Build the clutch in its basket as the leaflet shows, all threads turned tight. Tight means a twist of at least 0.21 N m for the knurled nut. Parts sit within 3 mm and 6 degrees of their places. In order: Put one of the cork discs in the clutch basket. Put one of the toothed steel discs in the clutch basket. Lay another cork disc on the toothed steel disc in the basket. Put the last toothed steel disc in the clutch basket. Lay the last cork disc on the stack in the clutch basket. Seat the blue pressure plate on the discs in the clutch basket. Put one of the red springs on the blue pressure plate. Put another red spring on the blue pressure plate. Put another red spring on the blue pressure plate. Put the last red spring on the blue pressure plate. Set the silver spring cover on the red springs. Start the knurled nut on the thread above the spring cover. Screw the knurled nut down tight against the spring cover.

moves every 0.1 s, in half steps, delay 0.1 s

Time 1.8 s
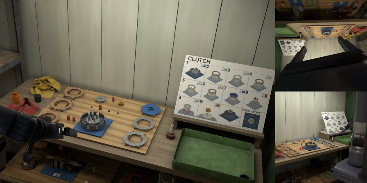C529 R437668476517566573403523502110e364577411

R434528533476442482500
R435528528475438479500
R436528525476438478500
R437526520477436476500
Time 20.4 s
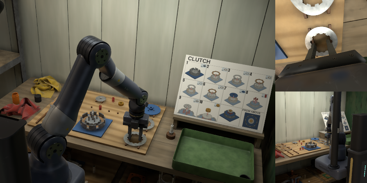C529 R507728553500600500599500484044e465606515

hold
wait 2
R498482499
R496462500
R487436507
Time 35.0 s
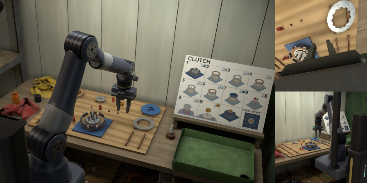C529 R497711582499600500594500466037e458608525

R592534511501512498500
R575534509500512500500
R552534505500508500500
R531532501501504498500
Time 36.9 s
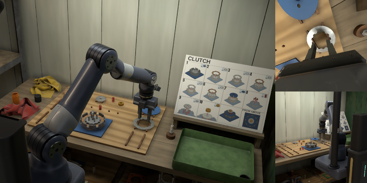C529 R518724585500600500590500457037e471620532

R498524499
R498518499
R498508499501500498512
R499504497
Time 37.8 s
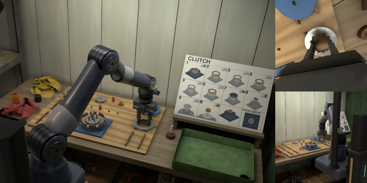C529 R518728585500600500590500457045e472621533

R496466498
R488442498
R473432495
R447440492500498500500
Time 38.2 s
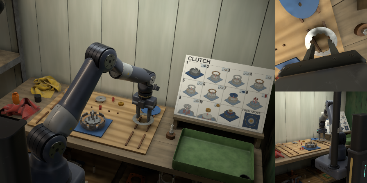C529 R515718585500600500590500457046e468616529

R424452488500494500500
R409462487500492500500
R402466488500492500500
R396468486500492500500
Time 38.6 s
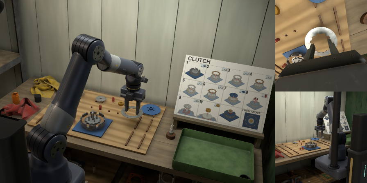C529 R497709582501600500592499462046e455606523

R398470486500492500500
R398476486501492503500
R397480485501492503500
R395488484500494500500
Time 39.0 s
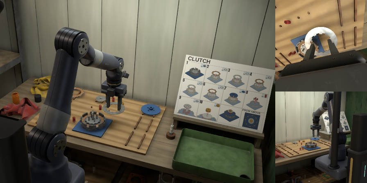C529 R475704579501600501594500467046e443599515

R398496486500494500500
R419510490499494502500
R445522493499494502500
R471538495
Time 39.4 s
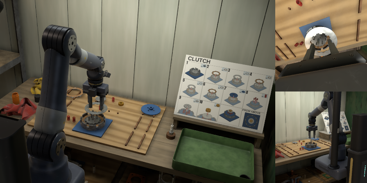C529 R457706576501600500596499471046e436596512

R488550498
R496550498
R501540498
R501522498
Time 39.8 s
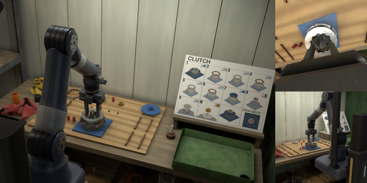C529 R455717576501600500596499472046e438599517

hold
hold
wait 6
R503498499
hold
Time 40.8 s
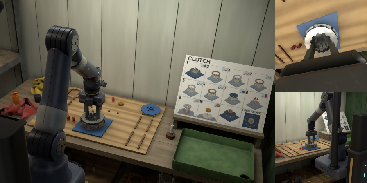C529 R455717576501600500596499472046e438599518

hold
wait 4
R500508500
R500516500
R501518498
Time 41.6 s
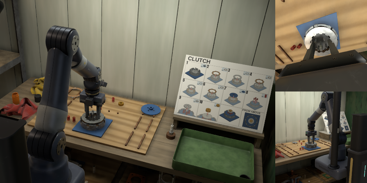C529 R455718576501600500596499472046e438600519

R501514498
R501508498
hold
hold
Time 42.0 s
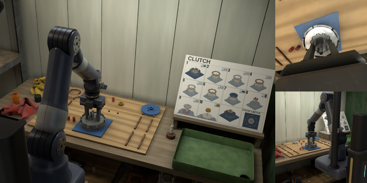C529 R456721576501600500596500472046e439600521

R499500497500500500495
hold
R501500498
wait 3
R500482500
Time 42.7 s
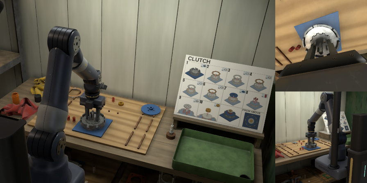C529 R455721576500600500596500472041e439600521

R500462500
R500436500
R498422504
R489432519
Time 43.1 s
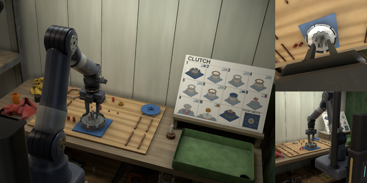C529 R455707577501600501596500472041e436597513

R481458540
R469482565
R460500583500500500507
R454512593
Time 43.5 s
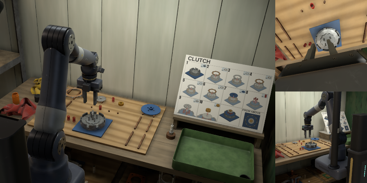C529 R449703590501600500596499472046e435599520

R456518594
R455520596
R455520596
R454520593
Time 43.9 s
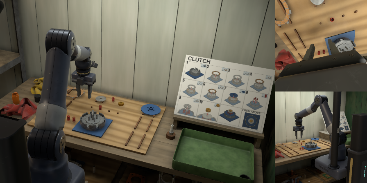C529 R437708613501600500596499472048e432609536

R455522591
R454522593501500503500
R456520594
R457518591
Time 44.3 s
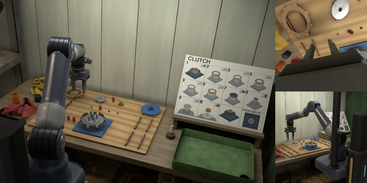C529 R428713631500600499596500472048e428624552

R459520584
R464522574
R470526563
R481528544
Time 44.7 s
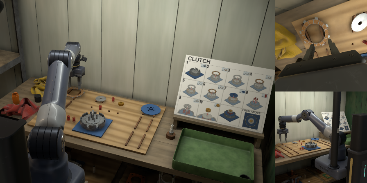C529 R420718648500600499596500472048e424645565

R488528526
R494514511
hold
hold
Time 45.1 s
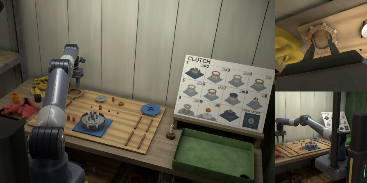C529 R418722652500600500596500472048e423652568

R501498498
hold
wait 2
R504508500
R506520501500502500500
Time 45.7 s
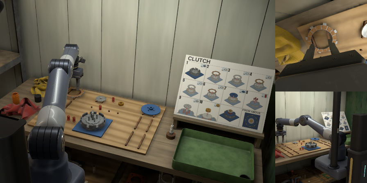C529 R418724652500600500596500472048e423653568

R507526499
R504524497
R504518497
R501510498502500501515
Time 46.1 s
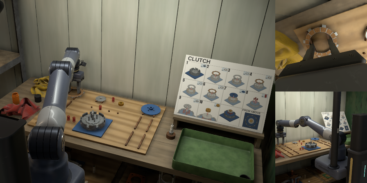C529 R419728652500600500596500471048e423655569

hold
hold
R504504497
hold
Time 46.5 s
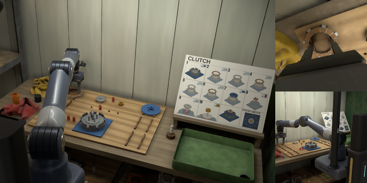C529 R419728652500600500596500471059e423654569

hold
hold
R504504497
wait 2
R504486497
R505468496
R507444488
R512434474
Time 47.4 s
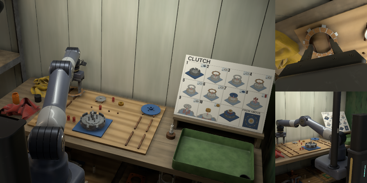C529 R419724652500600500596500471059e424651567

R519444456500504500500
R529462438500510500500
R539472421500512500500
R541474413500512500500
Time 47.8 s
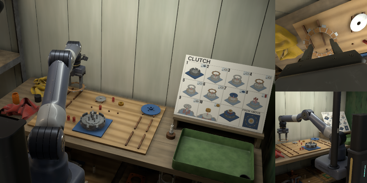C529 R425713639500600501594500466059e427631557

R542474407500512500500
R545476404500514500500
R546476402498514499500
R545476404498512499500
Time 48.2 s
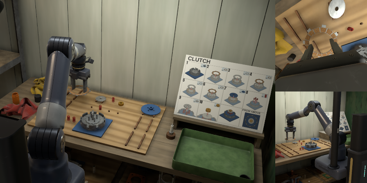C529 R434709622500600501590501457059e431614542

R544476403500512500500
R544478403499514502500
R546482402499514502500
R546486402498512499500
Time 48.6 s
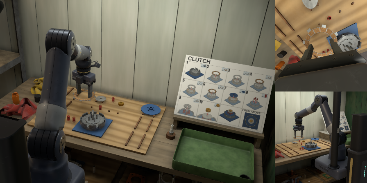C529 R444704601499600501586501449059e434602526

R545492404498512499500
R544498408500512500500
R535510428500508500500
R524522447498506499500
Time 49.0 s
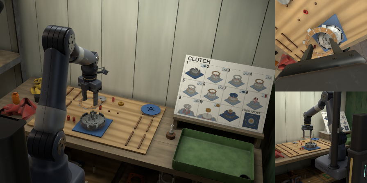C529 R453703582500600502581501441059e436597513

R514540471498504499500
R507550488
R502550496
R501540498
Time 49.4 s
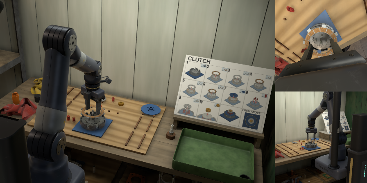C529 R456712576500600501580501440059e438598516

R501520498
hold
hold
R498498499
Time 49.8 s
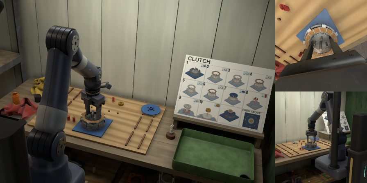C529 R456716576500600501580500440059e438599518

hold
hold
hold
R500508500
R500516500
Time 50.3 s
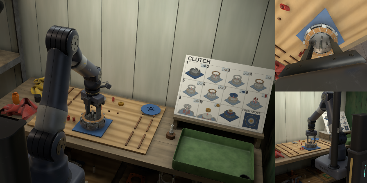C529 R456718576500600501580500440059e438599518

R500520500
R500518500
hold
R499502497
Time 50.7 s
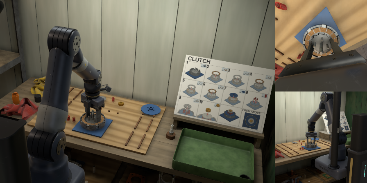C529 R455721576500600501580500440059e439600521

hold
hold
R501500498500502500495
hold
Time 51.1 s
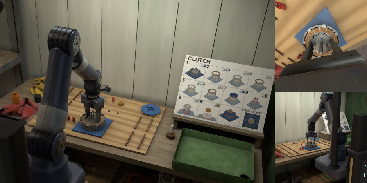C529 R455721576500600501579500439055e439600520

R500500500
hold
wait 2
R500480500
R501460498
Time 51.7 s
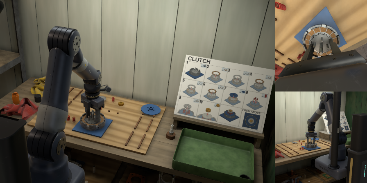C529 R455719576500600501579500439054e439600520

R503436499
R508424502500498500500
R522434510500494500500
R541460520500488500500
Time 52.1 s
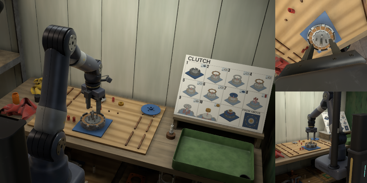C529 R459704578500600501581500441054e437597512

R565482535500484500500
R583498545500480500484
R591510547498476499500
R591514547498474499500
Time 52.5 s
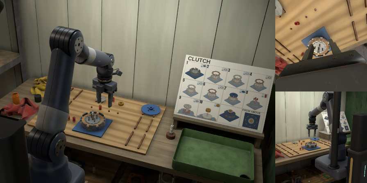C529 R474704587500600501588501453044e445601520

R590514549500474500500
R595516552501474498500
R593516551501474498500
R595516552501474498500
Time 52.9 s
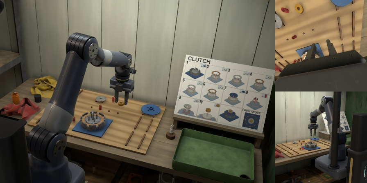C529 R493707598499600500596501471038e456612532

R596516550501474498500
R594516549499476497500
R590516549500476500500
R584514546500478500500
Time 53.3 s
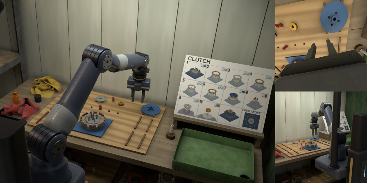C529 R516712611499600500600501492038e469628543

R573518537501480498500
R556522531501482498500
R539526521501486498500
R525528513501490498500
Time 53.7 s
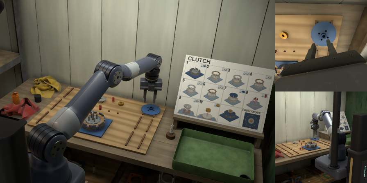C529 R526717617499600499600501504038e477646549

R512516507
hold
hold
hold
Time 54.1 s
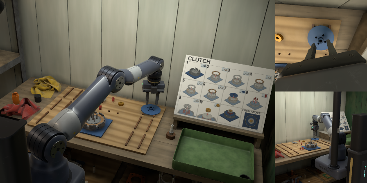C529 R528719618500600500600500506038e478650550

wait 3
R498496499
hold
R498498499
hold
